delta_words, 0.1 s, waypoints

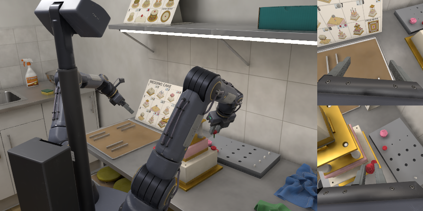R 232 535 1165, -18 86 47, 93 0 36, 22. L -186 544 1524, 60 77 22, 35 0 -94, 100. Base. Camera 749, -1 33 94, 100 3 0

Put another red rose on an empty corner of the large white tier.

R left 63 down 15 near 74 ccw 6 close 3 L left 1 tipleft 1 B500500500
